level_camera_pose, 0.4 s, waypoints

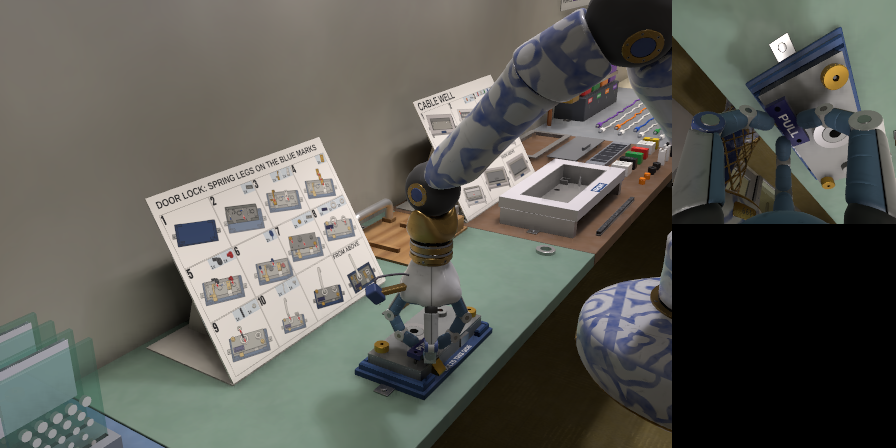R 124 560 924, 0 100 0, 8 0 100, 26, tips 0 -20 132, 21 11 132, -17 9 131. Base. Camera 1426, -1 36 93, 100 2 0
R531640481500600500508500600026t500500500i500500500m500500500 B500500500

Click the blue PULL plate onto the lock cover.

R531643481500600500508500600012t500502499i496497498m503500499
